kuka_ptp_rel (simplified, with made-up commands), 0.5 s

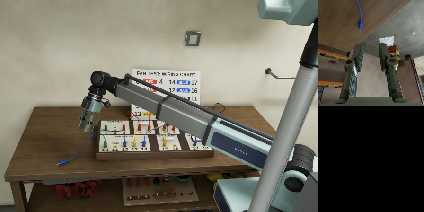R joints -51 95 186 186 26 -91 101, 499 722 172, -30 33 -89, -74 -67 0, 28. Torso joints 647. Base. Camera -560 622 884, 85 -18 -49, -16 -98 9

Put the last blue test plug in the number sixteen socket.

PTP_REL {A1 -0.52, A2 -4.97, A3 4.7, A4 4.7, A5 5.96, A6 8.02, A7 0.32}
